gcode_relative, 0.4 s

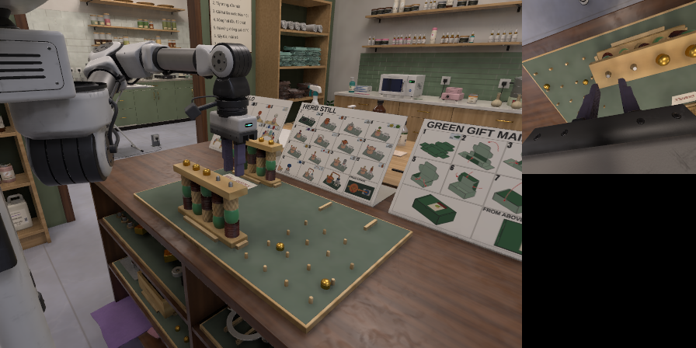R 527 -58 201, 0 1 -100, 6 100 1, 32. Base. Camera 137 -560 431, 64 68 -36, 73 -69 1

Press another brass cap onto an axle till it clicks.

G91 G1 X11.0 Y-88.2 Z-27.4 A-0.5 B-0.2 C-4.0 S35.9
